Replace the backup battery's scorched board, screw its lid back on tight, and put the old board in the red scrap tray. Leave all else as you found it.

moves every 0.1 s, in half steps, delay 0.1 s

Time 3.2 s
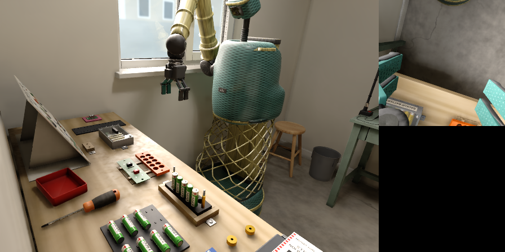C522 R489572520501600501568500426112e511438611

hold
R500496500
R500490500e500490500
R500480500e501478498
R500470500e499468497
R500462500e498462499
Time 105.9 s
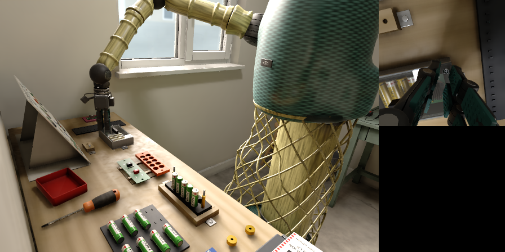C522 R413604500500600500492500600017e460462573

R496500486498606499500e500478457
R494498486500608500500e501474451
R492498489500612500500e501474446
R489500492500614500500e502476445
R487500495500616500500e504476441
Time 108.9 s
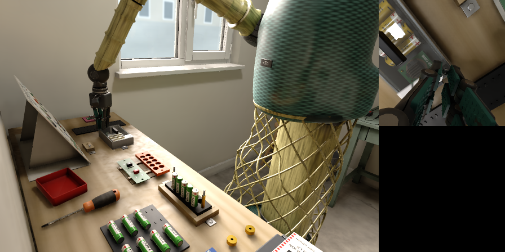C522 R409604504500600500402500519008e473444503

R488500496500380500500
R490500493500382500500
R492500489499382502500e480504567
R493500487499382502500e480506567
R496500486500380500500e482508563
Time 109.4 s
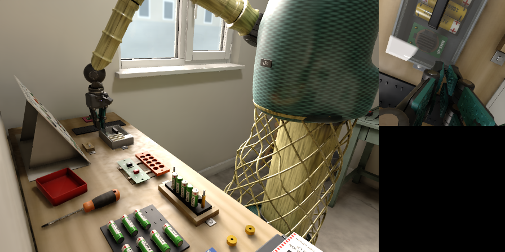C522 R406604503500600501439500421007e467444519

R499500486500382500500e484510564
R501500485500382500500
R506500485498382499500
R508500486498384499500
R511500488500384500500
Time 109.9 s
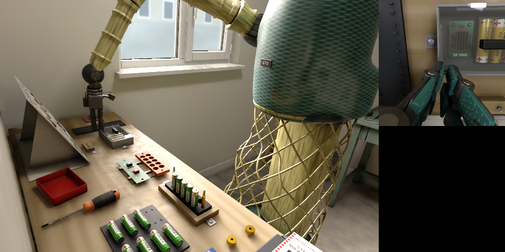C522 R405604499499600501547501411007e463447535

R512500490501382498500
R514500494501382498500e488524573
R515498497498384499500
R515498501499384497500
R514498503501384498500
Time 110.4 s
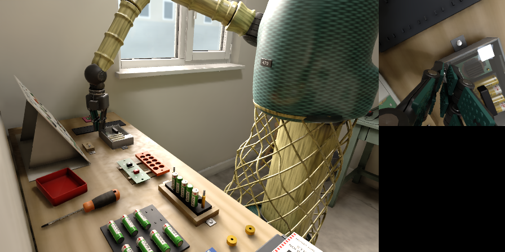C522 R409604497499600500600501504007e461452551

R513500505500386500500e497528562
R512498507500388500500e498528560
R509498509502390501500e499528554
R505498512502392501500
R503498511501396498500
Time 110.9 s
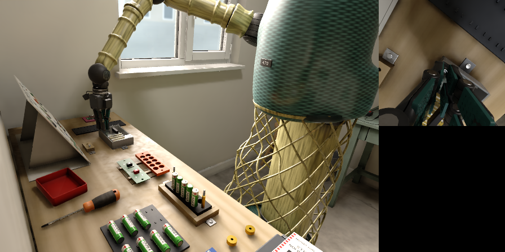C522 R412604499500600500543500590007e460459567

R502498510501398498500
R501500512502396501500e501546557
R499498511502394501500e506582591
R494498511500408500500e509594591
R494500508498448499500e507564556
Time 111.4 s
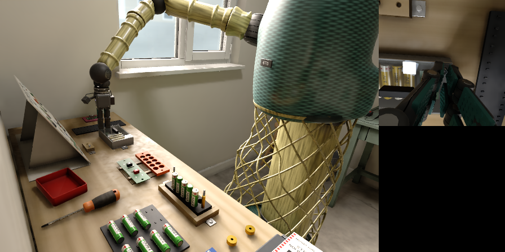C522 R412603502499600501447499585007e460471583

hold
R502498496
hold
hold
hold
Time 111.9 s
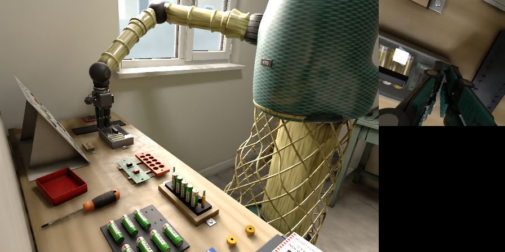C522 R411603503500600500429500570007e461479590

R499502502
hold
hold
R502496501
R502490501
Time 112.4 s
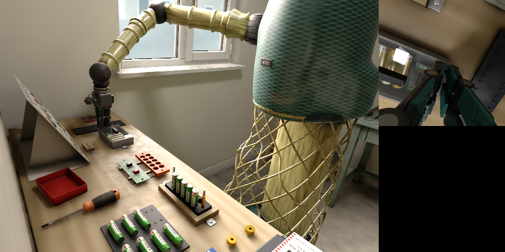C522 R411603503500600500429500570007e461479591

R506478506
R510468507
R510468507
R511478506
R505488503
